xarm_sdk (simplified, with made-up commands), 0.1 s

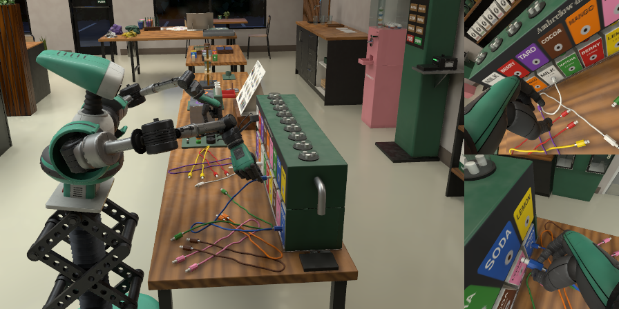R 629 -137 204, 52 17 -83, -1 -98 -20, 4, tips 17 33 124, 16 59 125, 6 46 62, -10 43 56, -22 42 51. L 476 327 262, 0 -1 -100, -99 -17 0, 13, tips 15 -27 124, 15 -67 126, 6 -43 74, -10 -41 66, -22 -40 59. Base. Camera 458 -1655 875, 5 93 -36, 100 -6 -2
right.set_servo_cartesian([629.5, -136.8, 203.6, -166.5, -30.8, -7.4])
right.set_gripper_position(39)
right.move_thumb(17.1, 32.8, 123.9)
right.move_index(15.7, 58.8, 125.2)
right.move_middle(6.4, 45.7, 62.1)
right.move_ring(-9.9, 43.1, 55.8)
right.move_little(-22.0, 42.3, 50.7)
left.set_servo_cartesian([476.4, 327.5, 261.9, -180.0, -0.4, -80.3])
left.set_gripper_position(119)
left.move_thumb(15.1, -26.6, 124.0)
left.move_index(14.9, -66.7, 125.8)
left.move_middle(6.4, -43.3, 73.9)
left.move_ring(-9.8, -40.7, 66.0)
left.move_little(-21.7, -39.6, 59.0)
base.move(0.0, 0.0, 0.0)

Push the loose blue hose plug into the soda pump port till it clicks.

right.set_servo_cartesian([632.5, -134.4, 204.5, -166.5, -31.1, -7.3])
right.set_gripper_position(0)
right.move_thumb(18.6, 54.3, 115.9)
right.move_index(19.3, 37.4, 116.2)
right.move_middle(6.3, 44.9, 62.8)
right.move_ring(-10.1, 42.9, 55.3)
right.move_little(-21.6, 42.3, 50.6)
left.set_servo_cartesian([476.2, 327.9, 261.7, -180.0, -0.4, -80.3])
left.set_gripper_position(121)
left.move_thumb(15.0, -26.7, 123.9)
left.move_index(14.8, -66.4, 125.8)
left.move_middle(6.3, -43.5, 73.5)
left.move_ring(-9.8, -40.7, 66.2)
left.move_little(-21.3, -39.7, 58.6)
base.move(0.0, 0.1, 0.0)
